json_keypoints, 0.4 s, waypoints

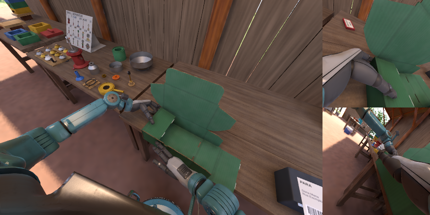R 289 48 790, 15 35 -92, 52 77 38, 30, tips 55 104 75, 26 143 97, 5 154 102. L 478 162 845, -27 -88 -39, -95 18 24, 71, tips 27 11 122, 15 -107 123, 6 -44 75. Base. Head 20 50. Camera 150 26 1332, 61 22 -76, 34 -94 0
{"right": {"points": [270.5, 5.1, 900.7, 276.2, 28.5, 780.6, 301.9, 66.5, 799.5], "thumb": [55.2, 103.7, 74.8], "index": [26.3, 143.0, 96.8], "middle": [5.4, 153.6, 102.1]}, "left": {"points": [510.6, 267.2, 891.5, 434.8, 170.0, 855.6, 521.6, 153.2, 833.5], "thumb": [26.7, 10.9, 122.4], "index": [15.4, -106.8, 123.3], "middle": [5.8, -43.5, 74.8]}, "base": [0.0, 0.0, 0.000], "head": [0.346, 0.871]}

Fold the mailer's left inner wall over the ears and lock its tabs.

{"right": {"points": [261.5, 5.3, 910.5, 266.8, 29.9, 790.5, 291.8, 68.8, 810.1], "thumb": [56.4, 103.3, 75.2], "middle": [-0.7, 154.3, 100.5]}, "left": {"points": [506.9, 265.2, 885.6, 439.5, 166.8, 845.8, 511.2, 153.1, 828.8], "thumb": [14.0, 7.4, 122.7], "index": [15.4, -101.6, 124.0], "middle": [5.8, -43.7, 74.9]}, "base": [0.0, 0.1, 0.000]}
